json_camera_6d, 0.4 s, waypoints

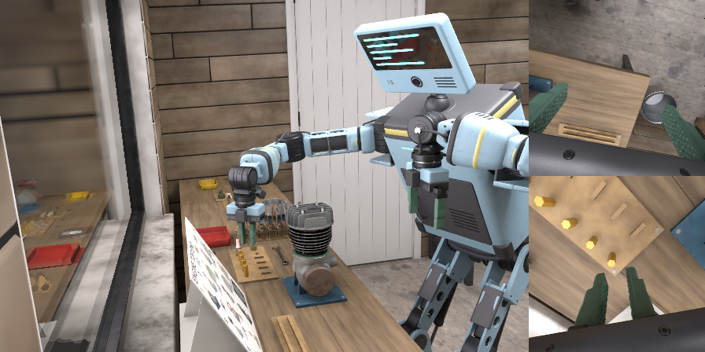R -52 206 1532, 6 97 23, 92 3 -39, 23. L 380 93 1140, 5 97 24, 19 22 -96, 110. Base. Camera 672, -6 -97 -23
{"right": {"position": [-0.052, 0.206, 1.532], "rotation": [0.389, -0.239, 0.890, 0.919, 0.033, -0.392], "gripper": 0.023}, "left": {"position": [0.380, 0.093, 1.140], "rotation": [0.980, -0.096, 0.172, 0.190, 0.224, -0.956], "gripper": 0.110}, "base": [0.000, 0.000, 0.000]}

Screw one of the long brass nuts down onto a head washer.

{"right": {"position": [-0.059, 0.286, 1.547], "rotation": [0.330, -0.238, 0.914, 0.942, 0.026, -0.333], "gripper": 0.023}, "left": {"position": [0.380, 0.093, 1.140], "rotation": [0.980, -0.096, 0.172, 0.190, 0.224, -0.956], "gripper": 0.110}, "base": [0.000, 0.000, 0.000]}
